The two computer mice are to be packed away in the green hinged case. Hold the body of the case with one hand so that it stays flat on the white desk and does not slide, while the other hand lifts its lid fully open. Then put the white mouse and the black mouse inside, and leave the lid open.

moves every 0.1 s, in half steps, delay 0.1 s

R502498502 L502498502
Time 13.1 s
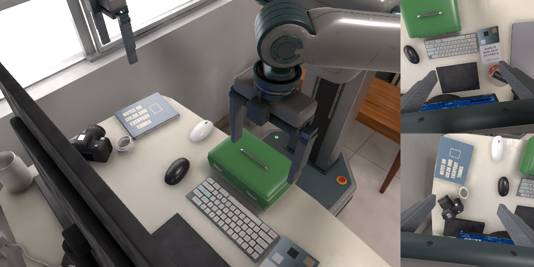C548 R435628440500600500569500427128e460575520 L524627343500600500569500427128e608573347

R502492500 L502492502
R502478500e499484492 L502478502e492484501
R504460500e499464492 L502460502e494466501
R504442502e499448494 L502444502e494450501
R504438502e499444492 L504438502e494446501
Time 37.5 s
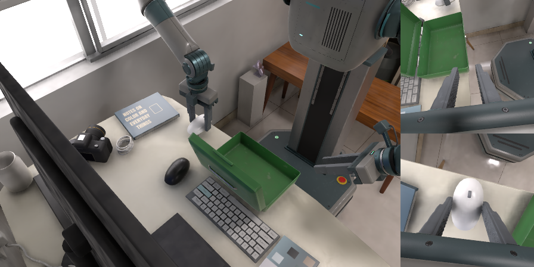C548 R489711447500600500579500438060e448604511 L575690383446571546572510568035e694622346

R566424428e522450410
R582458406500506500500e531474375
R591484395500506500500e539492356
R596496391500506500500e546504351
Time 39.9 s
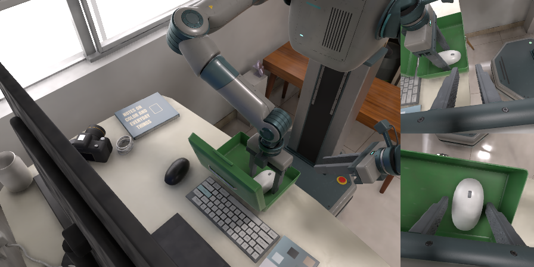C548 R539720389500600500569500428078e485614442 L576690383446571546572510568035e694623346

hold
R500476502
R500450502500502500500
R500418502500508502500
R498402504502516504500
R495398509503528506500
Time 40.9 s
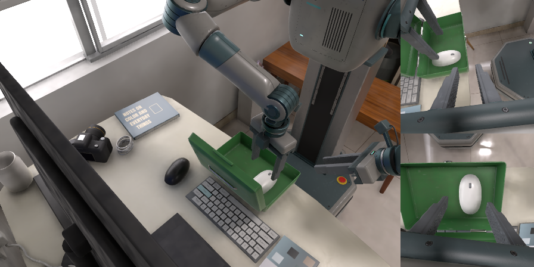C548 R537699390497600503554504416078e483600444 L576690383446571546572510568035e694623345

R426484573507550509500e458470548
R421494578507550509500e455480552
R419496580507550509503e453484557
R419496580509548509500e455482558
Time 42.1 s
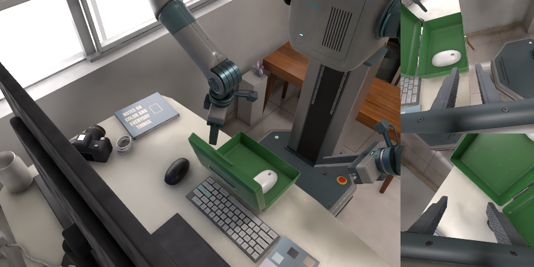C548 R500696424492597521473518405081e463590472 L576690383446571546572510568035e694622346

R421498535507550509500e483496536
R422498523507550509500
R421498515507550509500
R422498503507548509500
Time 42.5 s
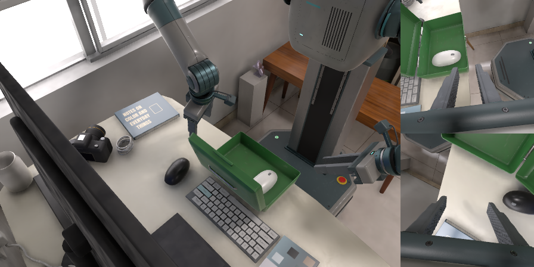C548 R488696431494596527447519417084e460589479 L576690383446571546572510568035e694622346

R423498493507548509500
R424498481507548509500
R423498469507548509500
R424498457507548509500
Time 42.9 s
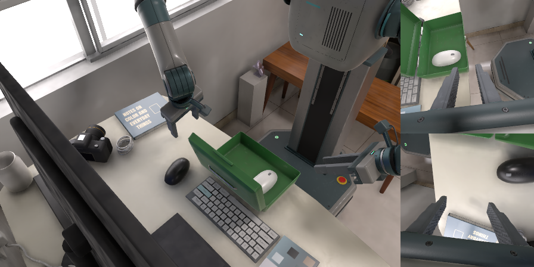C548 R475695430497595532426520436084e459591481 L576690383446571546572510568035e694622346

R423496447507548511503
R426498439507548511500
R427498432507548511500
R435500432507548509500
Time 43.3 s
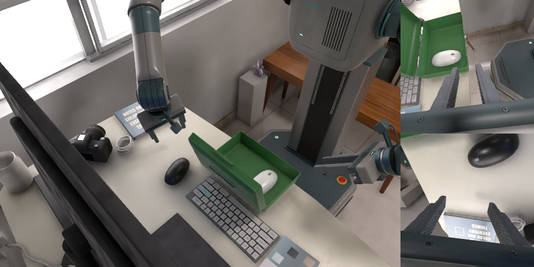C548 R463695422502593537410518459087e461595474 L576690383446571546572510568035e694622346

R446500435505548510500
R460500439505548512500
R475500446505548512500
R490500453507548511500
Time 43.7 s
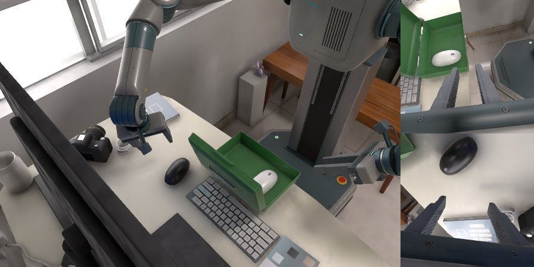C548 R453695411508592539402515486087e467603462 L575690383446571546572510568035e694622346

R504502457507548511500
R519504464507548511500
R533506469507550511503
R548504477507550509500
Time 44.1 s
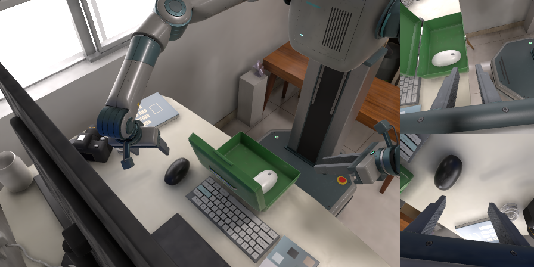C548 R453696403514591540401509514087e474610452 L576690383446571546572510568035e694622346

R563506482507548509500e515500485 Le496502496
R571504489505544508500
R572504495505538508500
R552502499502528504500
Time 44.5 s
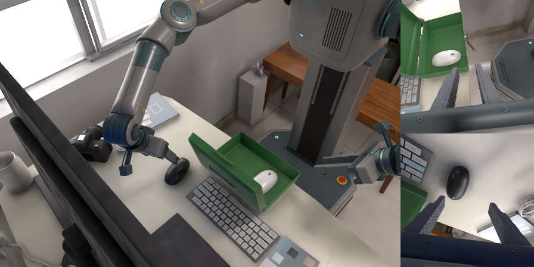C548 R461697399520590539409502540090e476611450 L576690383446571546572510568035e694622345

R528500501
R510498503500506500500
hold
hold
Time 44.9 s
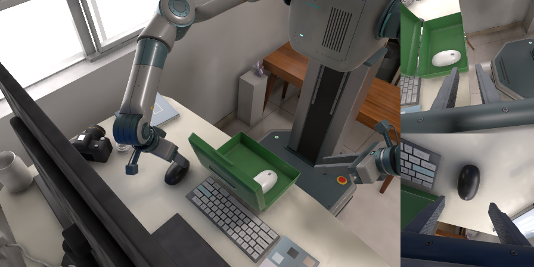C548 R468697398522590538414500551090e475609451 L576690383446571546572510568035e694622345

hold
R500520504
R500544502500498500497
R502574502
R502590502e518582482
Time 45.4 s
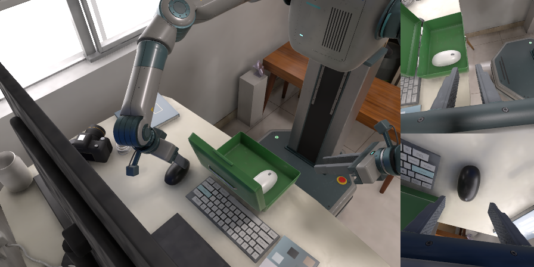C548 R468700399523590538414500551087e476611450 L576690383446571546572510568035e694622345

R502592504e519586484
R500582504
R500562504
R500542504
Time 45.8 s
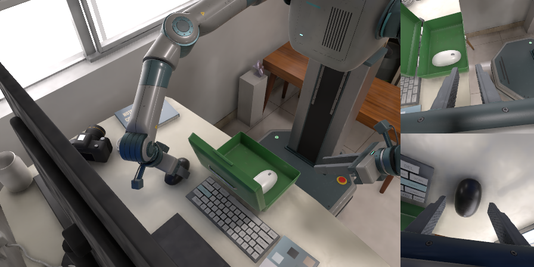C548 R468714398523590538414500550087e478623448 L575690383446571546572510568035e694622345

R502524504
hold
R500502502
R500500502500500500464
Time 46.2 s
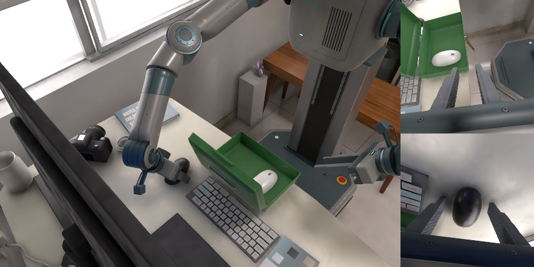C548 R468720399522590538414500550087e479627448 L576690383446571546572510568035e694622345

hold
hold
hold
hold
hold
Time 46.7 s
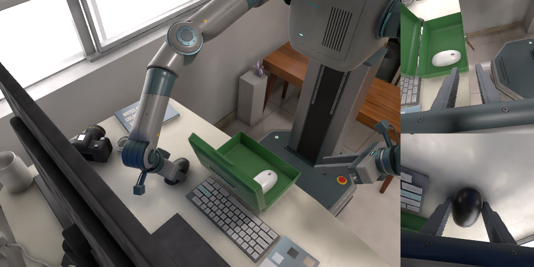C548 R468720398522590538414500550060e480627447 L576690383446571546572510568035e694622345

R500486504
R496470504500498502500
R480454502498484502500
R462446500498468500500
R443444497500456500500
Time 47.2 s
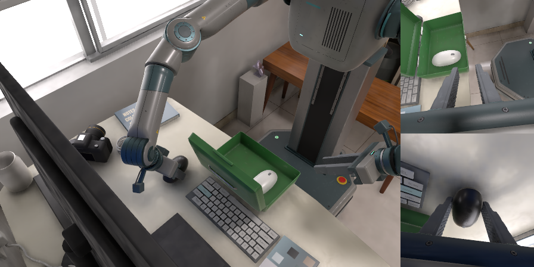C548 R466716398520590539412500547060e479625448 L575690383446571546572510568035e694622345

R436446498502452500500
R434442502502450500500
R439440510500450500500
R447436517500448500500
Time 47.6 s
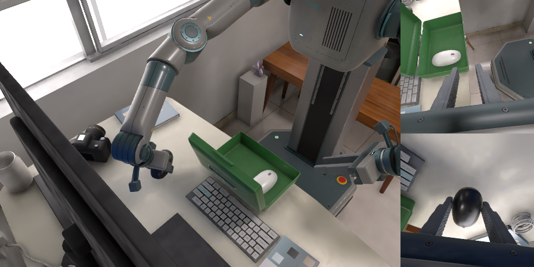C548 R456707397510590543402500522061e483623444 L576690383446571546572510568035e694622345

R458434524500448500500
R471434529500450500500
R481436532500450500500
R495438537500450500500
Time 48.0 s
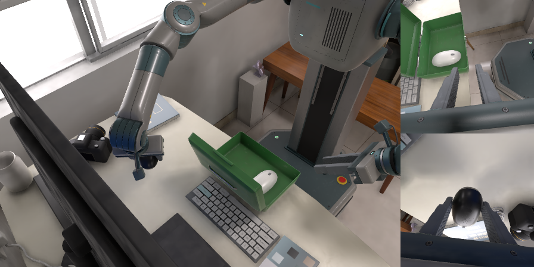C548 R449697400497590544400500493060e478613447 L575690383446571546572510568035e694622345

R506442540500450500500e467412553
R520446544500450498500
R530452545500450498500
R540458546502450498500e469446559
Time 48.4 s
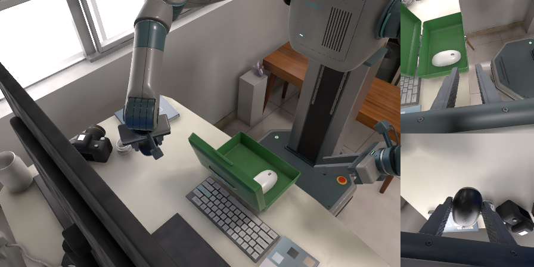C548 R450688406484590541406499465060e472598457 L576690383446571546572510568035e694622345

R548464546502452498500e473456555
R556468543502452498500e477464550
R562472540500450498500
R568478540500450500500
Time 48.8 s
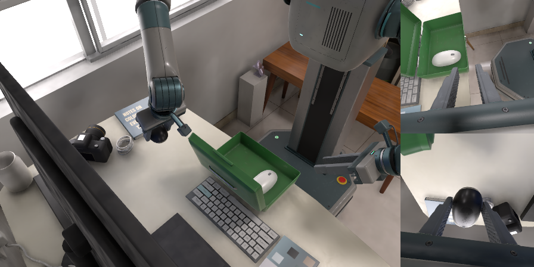C548 R458683413474590535420500440060e467588466 L575690383446571546572510568035e694622345

R574482537500450500500
R578486535500450500500
R579490531502450498500
R581496527502450498500
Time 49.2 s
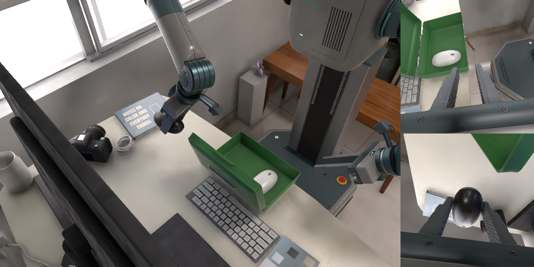C548 R469680418464590526440499420060e466581472 L576690383446571546572510568035e694622345

R582500520502450498500
R585504512500450500500
R587508506500450500500e521488472
R588512500500450500500
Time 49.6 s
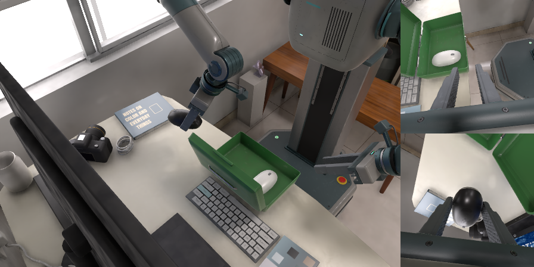C548 R483680421459590515465500406060e467578472 L576690383446571546572510568035e694622345

R588516494500450498500
R585520488500450498500
R585524484500450498500
R583528482500450500500
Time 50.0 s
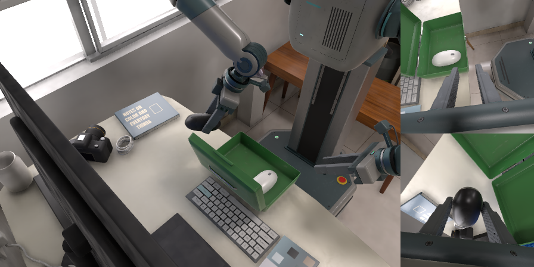C548 R497683420456590503493500400060e471577466 L576690383446571546572510568035e694622345

R580532478500450500500
R578536477500450500500
R574540475500450498500e535526449
R568544476500450498500e528528455
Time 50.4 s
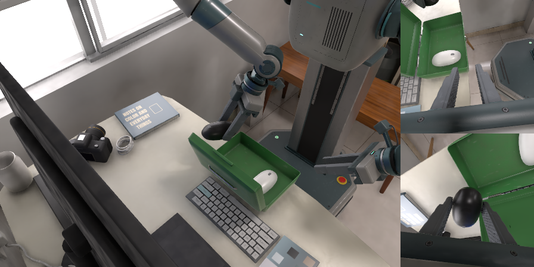C548 R509689416457590491521500402060e476581458 L576690383446571546572510568035e694622345

R562546474500448500500
R556550475500448500500
R550554477500448500500
R542558480500450498500
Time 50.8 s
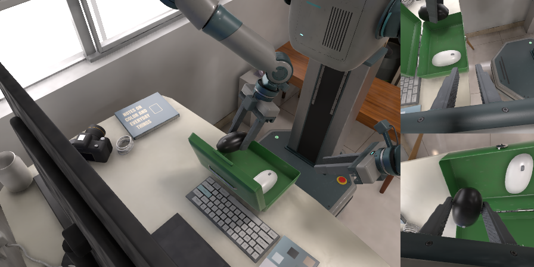C548 R519697411461590479548500412060e481586450 L576690383446571546572510568035e694622345

R535564485500452498500
R523570490498466500500
R512574497498480500500e501562484
R504568500e506560483
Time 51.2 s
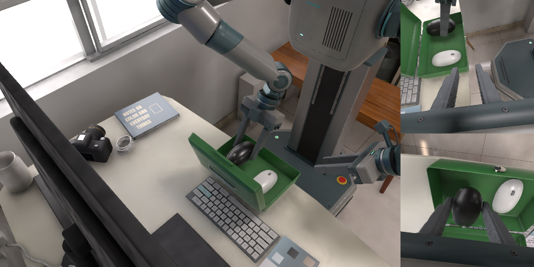C548 R525707408468590471567500426060e481594447 L576690383446571546572510568035e694622345

R500560502
R500546504
R500532504
R500518504
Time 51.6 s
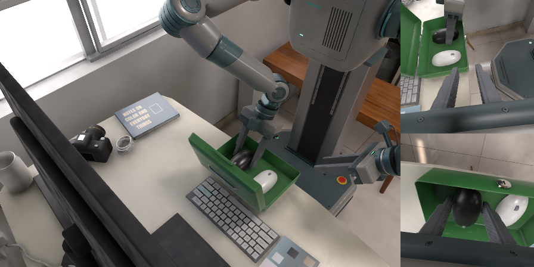C548 R525717408468590470569500427060e482603445 L576690383446571546572510568035e694622345

R500508502
hold
hold
R500498502
hold
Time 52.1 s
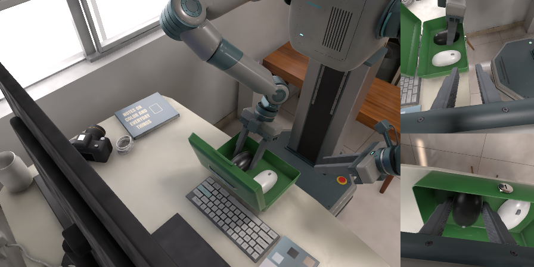C548 R525719408468590470569500427060e482605444 L576690383446571546572510568035e694622345

hold
hold
R500498502500500500518
hold
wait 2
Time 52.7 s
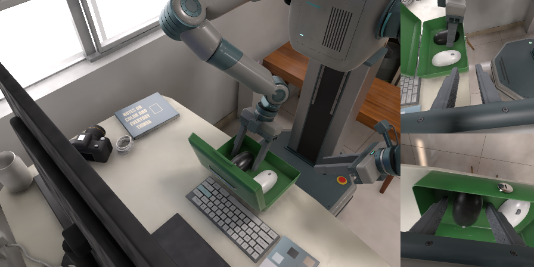C548 R525719408468590470569500427078e482605444 L576690383446571546572510568035e694622345

hold
R500484502
R500466502
R500438504
R500414504
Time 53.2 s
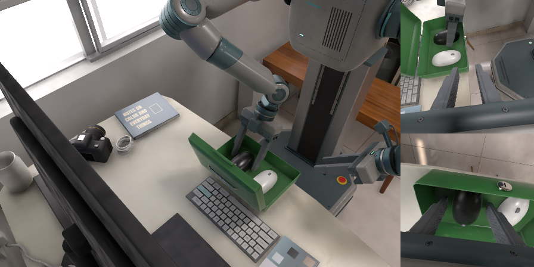C548 R525717408468590470569500427078e482603445 L576690383446571546572510568035e694622345

R505394508
R507384509e504396526
R511382513e509394527
R516386517e513398529
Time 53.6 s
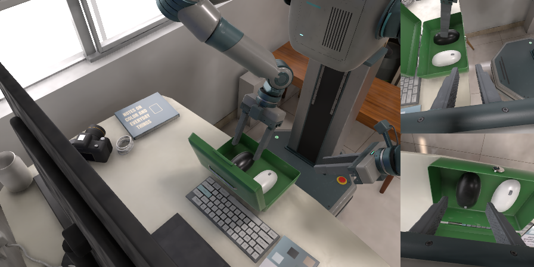C548 R525702409468590470569500427078e482590448 L576690383446571546572510568035e694622345

R518400518e513414527
R516418517e510430525
R511446513e508454517
R505470508
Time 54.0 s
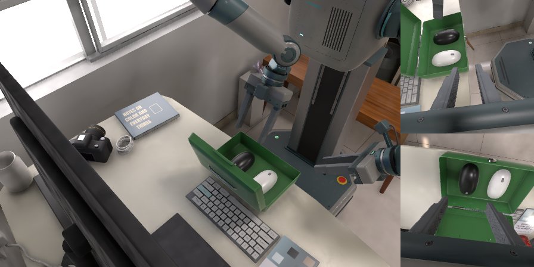C548 R528685411468590470569500428078e484575452 L576690383446571546572510568035e694622345

hold
hold
hold
hold
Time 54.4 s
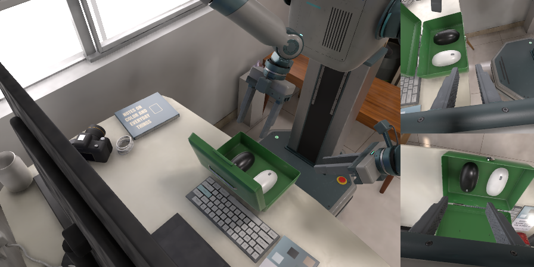C548 R528682412468590470569500427078e484572454 L576690383446571546572510568035e694622345

hold
hold
hold
hold
